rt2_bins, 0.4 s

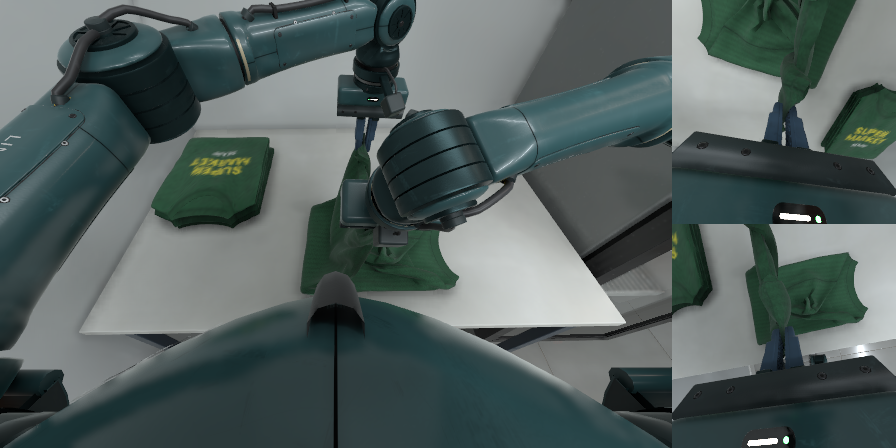R 341 -57 1053, 47 5 -88, 0 -100 -5, 6. L 537 -54 1055, 8 5 -100, 0 100 5, 7. Base. Head 0 52. Camera 104 0 1351, 62 0 -79, 0 -100 0

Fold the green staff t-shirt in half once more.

0 130 141 128 128 128 132 239 128 144 128 128 128 132 241 128 121 125 128 128
